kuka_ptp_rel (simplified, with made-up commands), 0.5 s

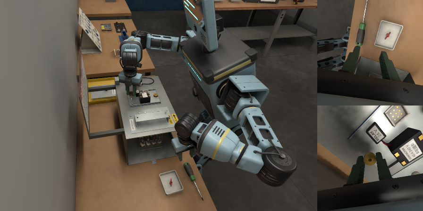R joints 118 24 -83 99 94 -97 -164, 477 -71 1005, -1 0 -100, -87 50 1, 25. L joints 120 82 -94 135 -82 95 -34, 313 350 955, -14 0 -99, 99 5 -14, 42. Torso joints 421. Base. Camera 618 822 1715, -24 -71 -66, -96 27 6

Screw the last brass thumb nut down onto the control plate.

R: PTP_REL {A1 -0.28, A2 -1.05, A3 -0.42, A4 -1.19, A5 -0.23, A6 -0.19, A7 -0.20}
R: GRIP(0.3)
L: PTP_REL {A1 0.00, A2 -0.05, A3 0.00, A4 -0.02, A5 0.01, A6 0.01, A7 0.03}
